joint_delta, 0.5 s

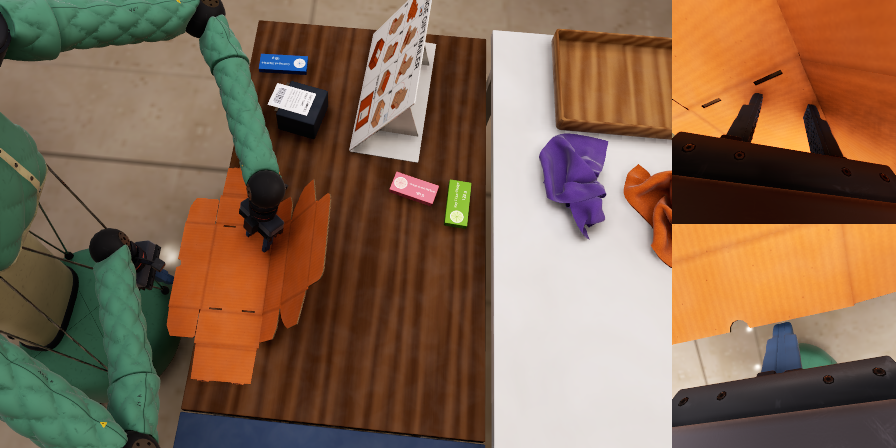R joints 64 29 -119 135 -159 91 -63, 405 -29 -6, 42 1 -91, 2 -100 1, 0. L joints 54 42 -80 110 -106 78 -64, 616 95 17, -16 -21 -97, 78 -62 0, 50. Torso joints 738. Base. Camera 876 -509 1480, -4 42 -91, 99 11 0

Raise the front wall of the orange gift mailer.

R544512537525563505480500 L497500498497495495499500 B500500500
